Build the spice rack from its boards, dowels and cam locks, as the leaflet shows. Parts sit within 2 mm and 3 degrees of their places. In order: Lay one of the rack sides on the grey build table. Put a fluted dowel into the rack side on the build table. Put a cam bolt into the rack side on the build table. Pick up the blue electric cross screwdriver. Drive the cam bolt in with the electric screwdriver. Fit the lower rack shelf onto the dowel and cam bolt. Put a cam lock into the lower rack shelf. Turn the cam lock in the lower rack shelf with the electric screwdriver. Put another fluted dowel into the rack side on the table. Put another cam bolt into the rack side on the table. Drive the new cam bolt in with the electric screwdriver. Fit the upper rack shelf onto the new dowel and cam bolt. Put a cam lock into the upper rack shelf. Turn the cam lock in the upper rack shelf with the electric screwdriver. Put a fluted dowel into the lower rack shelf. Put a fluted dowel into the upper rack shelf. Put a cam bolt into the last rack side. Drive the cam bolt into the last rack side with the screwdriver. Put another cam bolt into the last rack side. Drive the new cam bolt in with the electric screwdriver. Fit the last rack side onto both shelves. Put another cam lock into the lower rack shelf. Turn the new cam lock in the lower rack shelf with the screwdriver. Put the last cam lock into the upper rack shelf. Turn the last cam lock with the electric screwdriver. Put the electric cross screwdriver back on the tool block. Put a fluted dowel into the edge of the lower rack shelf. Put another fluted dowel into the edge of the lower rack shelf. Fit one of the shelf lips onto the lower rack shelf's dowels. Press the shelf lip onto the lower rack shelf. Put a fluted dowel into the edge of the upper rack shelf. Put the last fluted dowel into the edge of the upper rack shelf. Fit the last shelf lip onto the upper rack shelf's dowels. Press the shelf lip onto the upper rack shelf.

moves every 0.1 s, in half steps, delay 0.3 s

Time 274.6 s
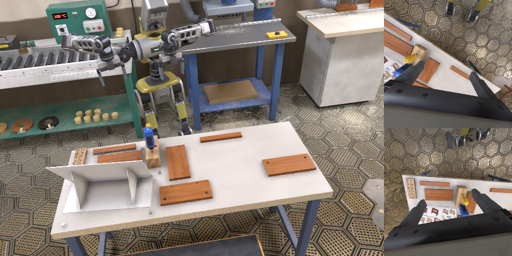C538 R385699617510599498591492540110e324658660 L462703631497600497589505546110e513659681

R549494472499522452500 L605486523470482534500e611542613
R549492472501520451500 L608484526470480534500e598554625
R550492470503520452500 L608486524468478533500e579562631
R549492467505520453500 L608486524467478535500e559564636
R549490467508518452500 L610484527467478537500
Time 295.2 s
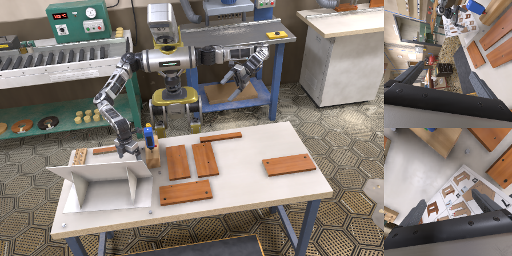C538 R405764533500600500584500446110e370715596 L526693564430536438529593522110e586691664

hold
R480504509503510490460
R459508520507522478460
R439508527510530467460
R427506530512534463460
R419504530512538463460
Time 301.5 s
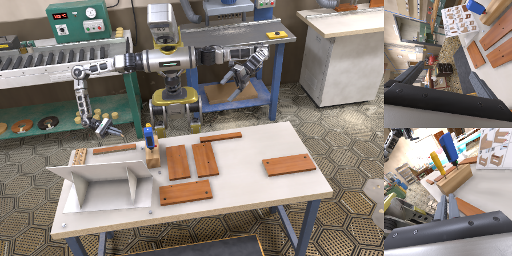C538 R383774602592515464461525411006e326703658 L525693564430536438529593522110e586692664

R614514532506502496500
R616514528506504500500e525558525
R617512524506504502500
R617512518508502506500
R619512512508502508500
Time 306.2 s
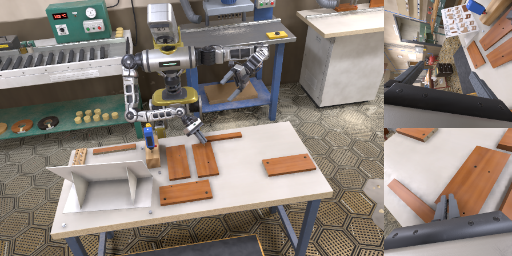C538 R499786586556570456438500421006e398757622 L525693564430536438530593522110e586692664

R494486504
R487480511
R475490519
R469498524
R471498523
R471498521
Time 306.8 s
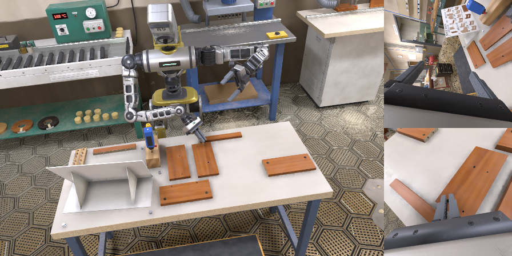C538 R498784586556571456438500421006e396757621 L526693564430536438529593522110e586692664

R473500519
R485500511e487504513
hold
hold
hold
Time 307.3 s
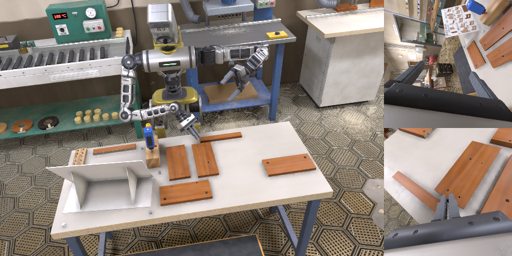C538 R490783593556571456438500421006e388757624 L525693564430536438529593522110e586692664

hold
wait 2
R517502487
R535504474
R541504470
R537504472
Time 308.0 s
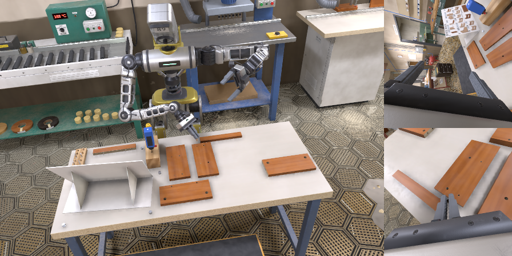C538 R489784593556571456438500421006e388758625 L525693564430536438529593522110e586692664

R525506481
R515508489
R506510494
R500510498
R500508500
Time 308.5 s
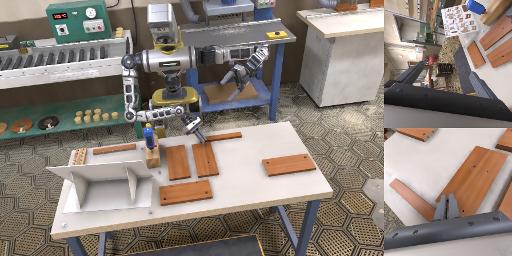C538 R498785586555571456438500421006e397757621 L525693564430536438529593522110e586692664

hold
R502500500
R502500502
hold
R500500504
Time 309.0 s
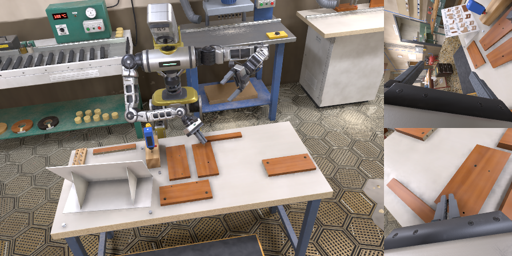C538 R499787586556571456438500421006e398757621 L525693564430536438529593522110e586692664

R498500502
R496500500
R496500498
R498500496
R500500496
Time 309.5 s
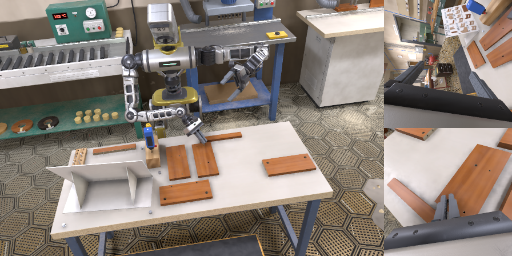C538 R499787586556571456438500421006e398757622 L525693564430536438529593522110e586692664

R502500496
R504500498
R504500500
R504500502
R502500504
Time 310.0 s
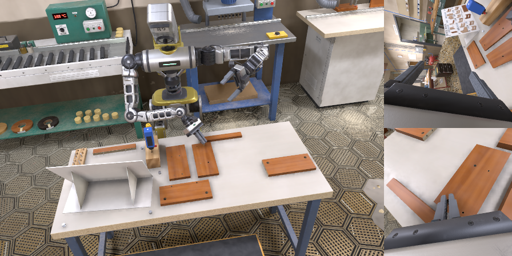C538 R499787586556571456438500421006e397757621 L525693564430536438529593522110e586692664

R500500506
R496500504
R494500502
R494500500
R496502496
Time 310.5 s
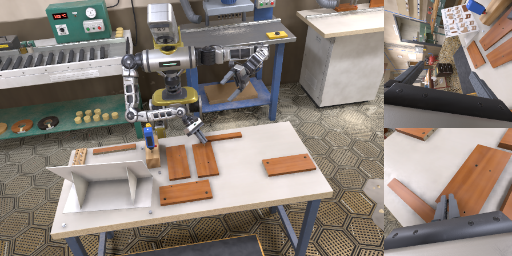C538 R499787586556571456438500421006e398757621 L525693564430536438529593522110e586692664

R498500494
R502500494
R506500494
R506500498
R506500502
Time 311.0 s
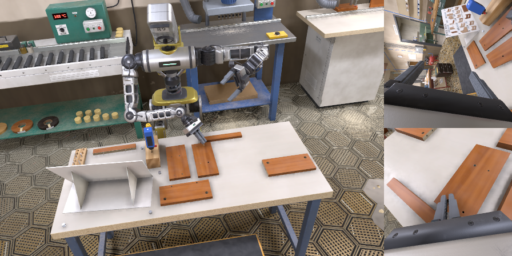C538 R498787586556571456438500421006e397757621 L525693564430536438529593522110e586692664

R504500506
R500500508
R498500506
R496502504
R494502500e496504506
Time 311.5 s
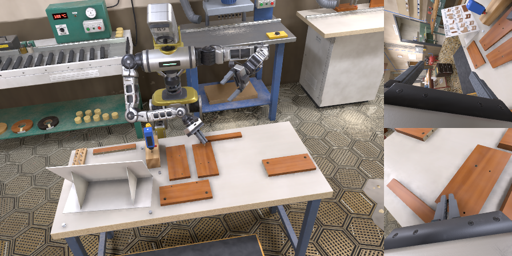C538 R500787586555571456438500421006e398757621 L525693564430536438529593522110e586692664

R496500498
R500500496
R502500496
R502504498
R502506500
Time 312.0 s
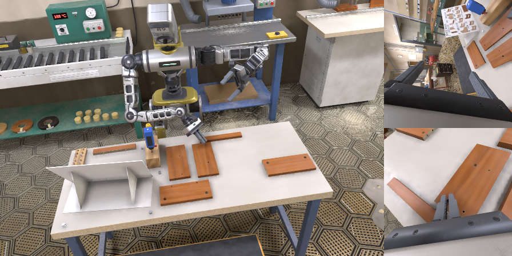C538 R499787586556571456438500421006e397757622 L525693564430536438529593522110e586692664

R500508500
hold
hold
R500510498
R500516498
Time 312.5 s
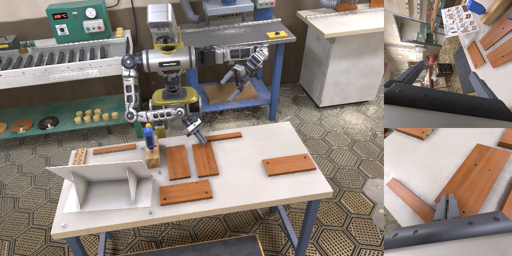C538 R499787586556571456438500421006e398757622 L525693564430536438529593522110e586692664

R500520498
R500524498
R500526498
R500526498
hold
R500522498
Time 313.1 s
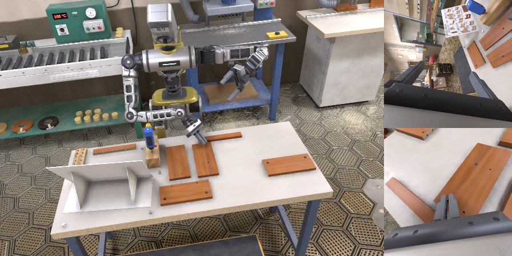C538 R499788586556570456438500421006e397757622 L525692564430536438530593522110e586692664

R500514498
R500506500
R500504500
hold
hold
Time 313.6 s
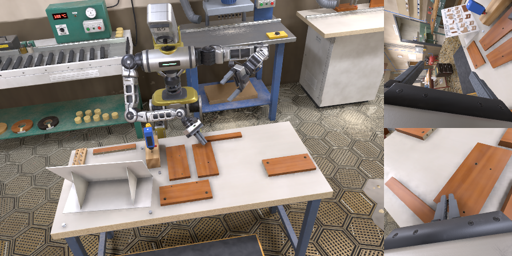C538 R499789586556570456438500421006e397757623 L525693564430536438529593522110e586692664

hold
R500502500500500502514
hold
hold
hold
R498498500
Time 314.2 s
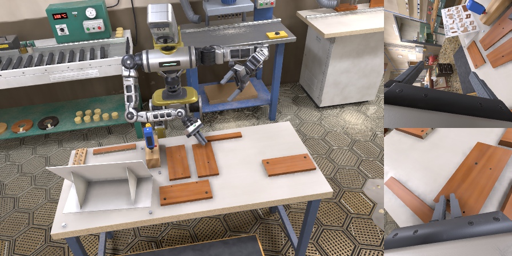C538 R499789586556570456438500421012e397757622 L525693564430536438529593522110e586692664

R488482509
R473464517
R458442508500504498500
R451424488500510498500e472490491
R450420454500516502500e485482479
R450424422500522504500e494474462
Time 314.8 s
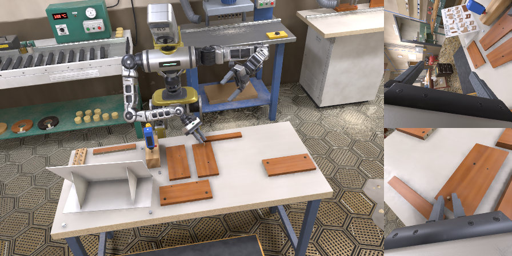C538 R497786588555571456438500421020e395757622 L525693564430536438529593522110e586692664

R447428409502526504500e498470458
R443430409502526504500
R439434411500526504500
R435436411500528504500
R429438411500528504500
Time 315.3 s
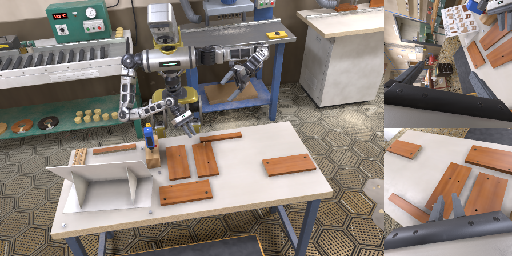C538 R483766576548571449428499431020e390751615 L525693564430536438529593522110e586691664

R427442412500528504500e492464468
R425444412500528504500e495466472
R426446414500530502500
R422450414498530502500
R420452414498530502500
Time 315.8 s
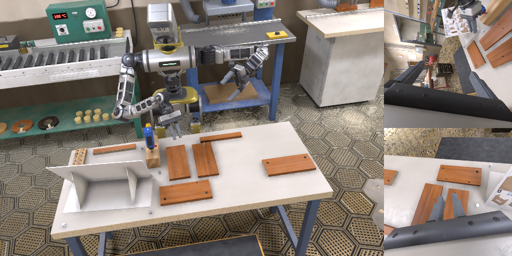C538 R465748551531573439412497452020e388741604 L525693564430536438529593522110e586691664

R420452414498530502500
R418454414498530502500
R416458414498530500500
R416460414496530498500
R414460414494530498500
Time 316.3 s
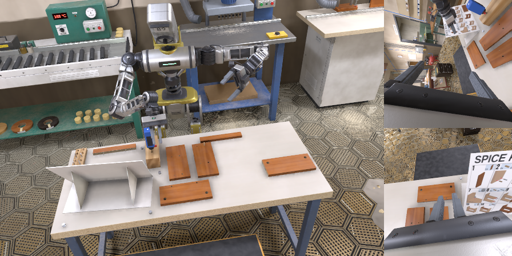C538 R444734527511574433402495478020e385729597 L525693564430536438529593522110e586691664

R412462416494530498500
R410462418494530498500
R412460420494530498500
R414462428492528498500
R421466438492524498500
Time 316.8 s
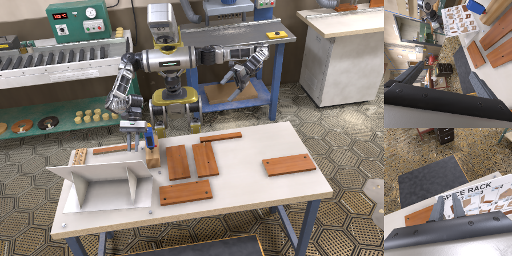C538 R417721501490572431401496510020e385716591 L525693564430536438529593522110e586691664

R435472451494518500500
R454476466494514500500
R477486483
R494496494
hold
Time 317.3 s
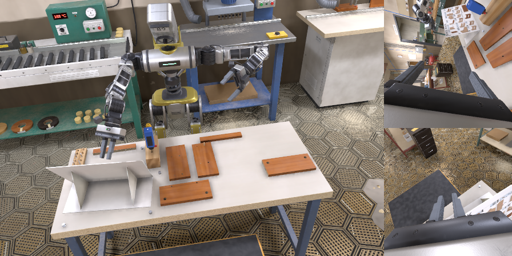C538 R394712483475569432406499534020e392698586 L525693564430536438529593522110e586691664

hold
hold
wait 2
B495500498
B483500492
B468500485
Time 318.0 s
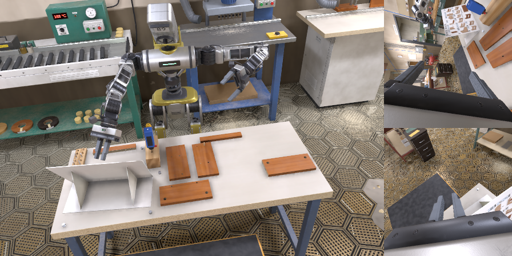C538 R392710481473567431407500537020e393694586 L525693564430536438529593522110e586691664

R498494506 B457501480
B455501480
B464501483
B480500490
hold
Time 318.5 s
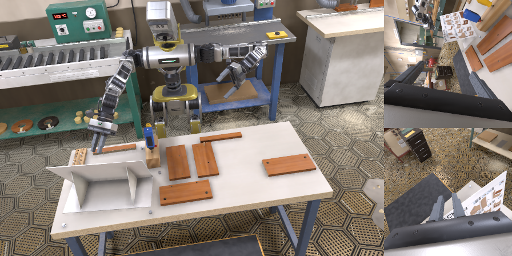C538 R385710492470568432408500540020e389694601 L521693571428537441530593521110e585691671

hold
hold
hold
hold
hold
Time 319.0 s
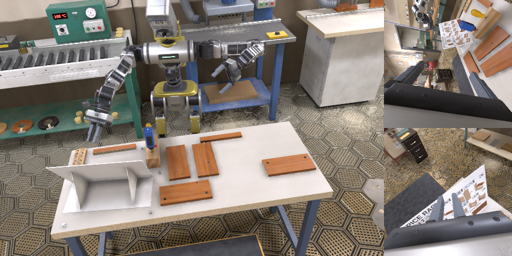C538 R377710508468567434410500544020e386695613 L517693582426537444531593520110e584691677

hold
R485518510502502500500
R468540520502504498500
R450562532505504495500
R441572544507504493500
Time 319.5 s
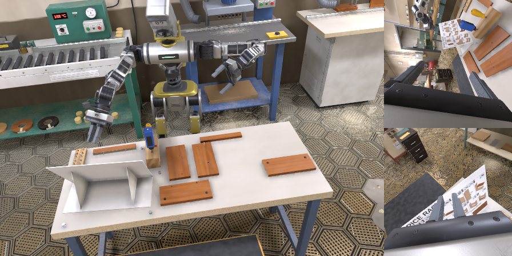C538 R377710508468567434410500544020e386694613 L517693582426536444531593519110e584691677

R436580554511504491500
R433586563515502490500
R434586569517502488500
R437586574519502488500
R439584580523502487500
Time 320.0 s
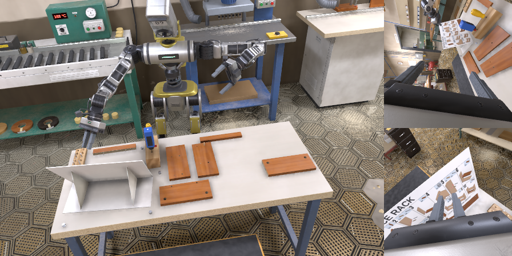C538 R364727518469573439412502547020e371710620 L517693582426536444531593519110e584691677

R442582586526504485500
R445578590528508484500
R447578591530510484500
R447578593532512482500
R447576593534512480500
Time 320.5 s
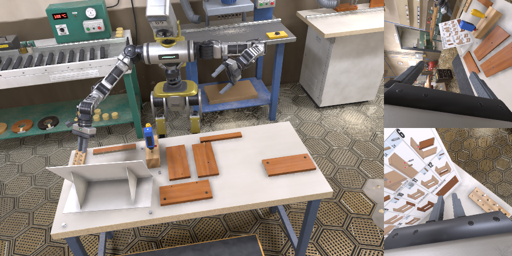C538 R346750540477587455413503550020e356723634 L517693582426536444531593519110e584691677

R451568589534512480500
R454560580532512480500
R462548563526508485500
R471536546519504488500
R485518524509502493500
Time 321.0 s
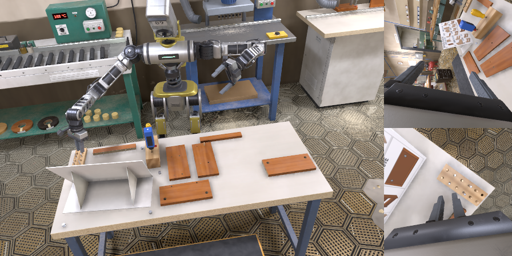C538 R332771565491598485420501560020e348726644 L517693582426536444531593519110e584691677

R495504507
hold
hold
hold
hold
hold
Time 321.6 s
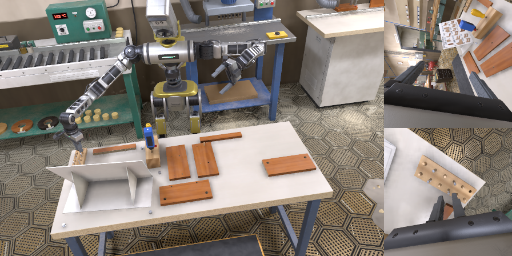C538 R325779576500600500422500563020e346726645 L517693582426536444531593519110e584691677

hold
hold
R500500498
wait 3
R500518500
R498534500
R498538500
R498534500
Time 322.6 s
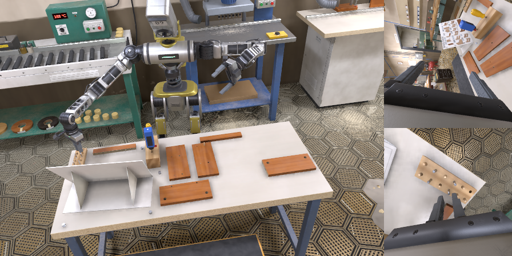C538 R325779576500600500422500563020e347726645 L517693582426536444531593519110e584691677

R498526500
R500520500
hold
hold
hold
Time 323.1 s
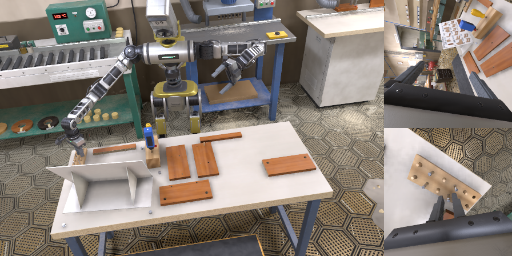C538 R325788576500600500422500563020e349728644 L517693582426536444531593519110e584691677

hold
R500500502500498500480
hold
hold
hold
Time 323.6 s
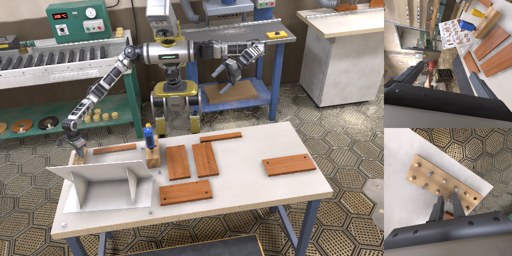C538 R325789576500600500422500563018e349728643 L517693582426536444531593519110e584691677

R500498500
R500480500
R500462498
R500454498
R500456500
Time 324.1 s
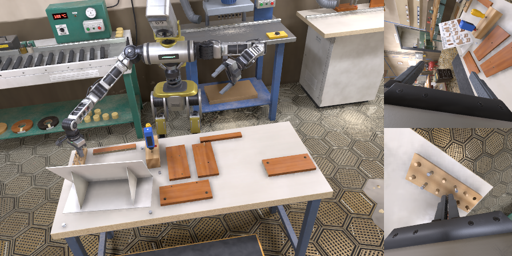C538 R325789576500600500422500562005e349728644 L517693582426536444531593519110e584691677

R500472500
R500490500
hold
hold
B500500504
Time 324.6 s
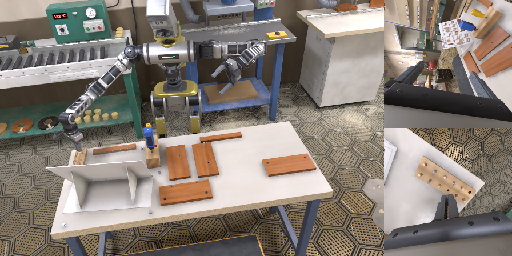C538 R325779576500600500422500562005e346725645 L517693582426536444531593519110e584691677

B500500516
B500500533
R504500498 L504500502 B500500548
B500500559
B500500564
R500500500 B500500564
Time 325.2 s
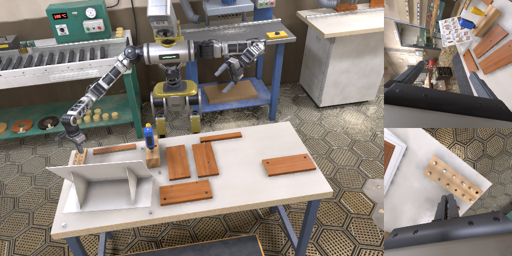C538 R331779569500600500419500558005e349725639 L522693585429537440530593521110e585691684

B500500559
B500500549
B500500534
B500500517
R498500502 L497500497
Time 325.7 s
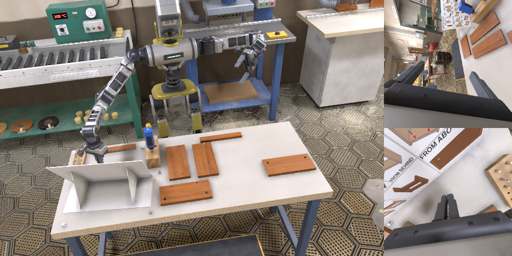C538 R365779544500600500407500538005e366725616 L547693604445536425524593527110e585691715

R496502501
hold
hold
R504498501499500498500
R518494510488502481500
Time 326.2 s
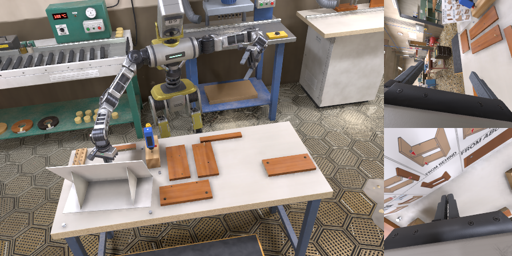C538 R375779538500600500405500532005e371725611 L553693610450536422522593529110e583691723

R533486518478504462500
R545470521478504452500
R556456517481506448500
R571438514487508448500
R586422512495510450500
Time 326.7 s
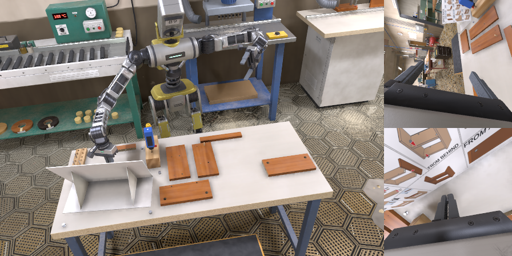C538 R379777540514599491407517532005e365729617 L553693610450536422522593529110e583691723

R595416506504508458500
R600418503508508465500
R603424499511508472500
R603430499514508476500
R608440503517506481500
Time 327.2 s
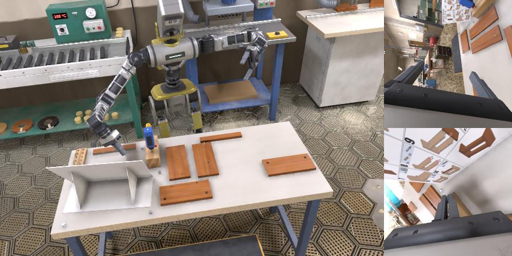C538 R397762544552583479425556535005e362734624 L553693610450536422522593529110e583691723

R612450505520506486500
R615462508520508492500
R616474513519508496500
R615490516520506501500
R614506522519506506500
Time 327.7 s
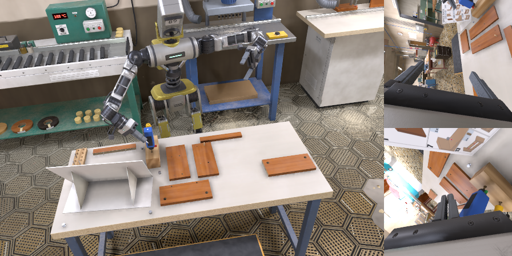C538 R429741544569571486444566550005e375735615 L553693610450536422522593529110e583691723

R610524532517504514500e573506484
R604540539516504518500
R594554544513504522500
R583564550510502527500
R571574556507498532500
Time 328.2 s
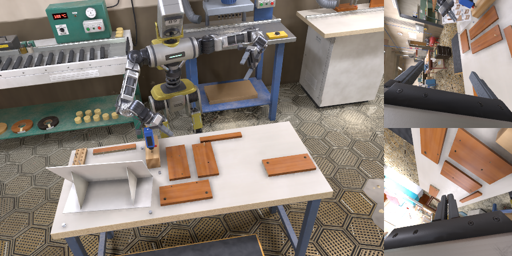C538 R461740550565575495444552565005e394734607 L553693610450537422522593529110e583691723

R560582561504498536500
R544586566502496537500
R531588571499494541500
R517584570496492542500
R505574565497492540500
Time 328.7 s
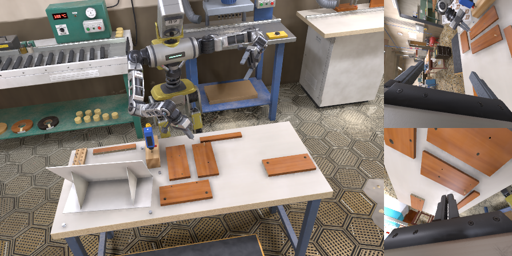C538 R483759565542591502434529569005e410737608 L553693610450536422522593529110e583692723

R498558555497492532500
R494540542497492524500
R495520521497496514500
hold
hold
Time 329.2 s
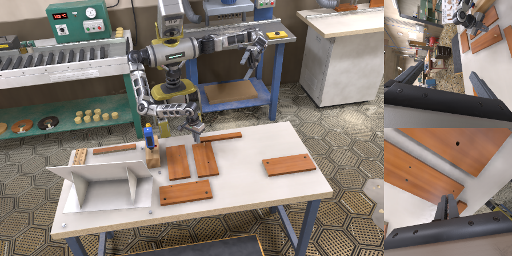C538 R488781583506600501423504564005e420741612 L553693610450536422522593529110e583692723

R500500500
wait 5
R500500502
hold
hold
hold
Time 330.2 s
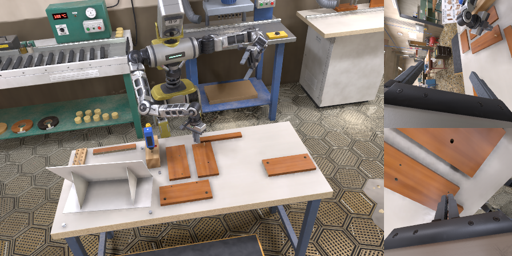C538 R487783585500600500422500562005e422741613 L553693610450536422522593529110e583692723

R500510502502500500500
R501520504502498499500
R503518503
R500512500
R500510500
R500510500
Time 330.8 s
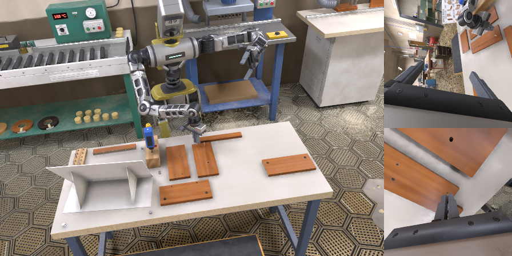C538 R487785586500600501421500562005e421742614 L553693610450536422522593529110e583692723

R500506502
hold
R498504500
R499504498
R500504498
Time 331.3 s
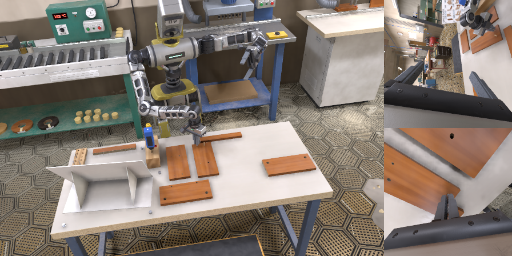C538 R487788586501600500421500562005e421743614 L553693610450536422522593529110e583692723

R502504499
R502506500
R501506502
R500506502
hold
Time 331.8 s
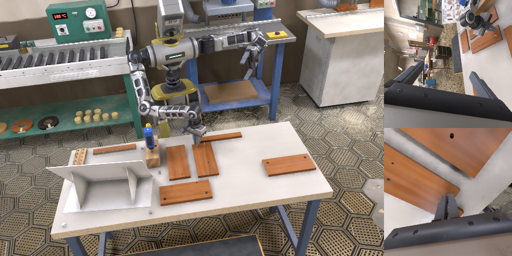C538 R487788586500600501421500562005e421742614 L553693610450536422522593529110e583692723

R500508500
R500510500
hold
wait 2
R500500500
R500488500
